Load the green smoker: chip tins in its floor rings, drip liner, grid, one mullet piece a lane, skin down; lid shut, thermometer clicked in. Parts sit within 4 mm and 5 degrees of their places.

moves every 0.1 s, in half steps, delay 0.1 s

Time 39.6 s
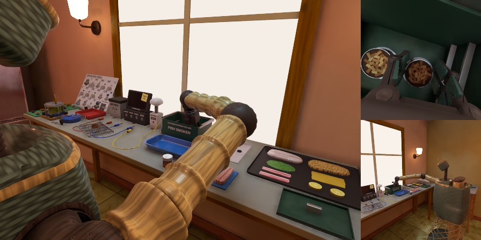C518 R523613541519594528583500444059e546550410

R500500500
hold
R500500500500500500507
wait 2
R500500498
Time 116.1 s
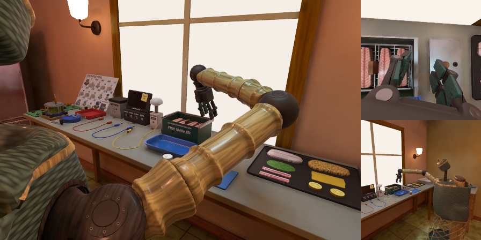C518 R543579526532591525564499423054e574539403

R566544458511516482500e539532452
R561560461511516480500
R557572463511516480500
R550570466509514482500
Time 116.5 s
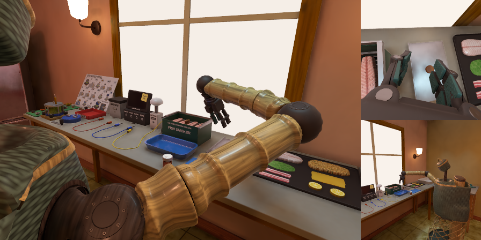C518 R558588516547583530554500416054e583545391

R542562471508514485500
R531544479506510489500
R518526487505506493500
R507510493
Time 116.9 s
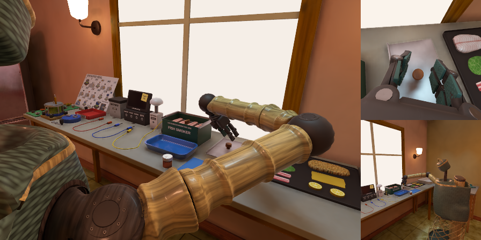C518 R568601510558576530545500411054e588551385

hold
hold
hold
hold
R498502502500500498494
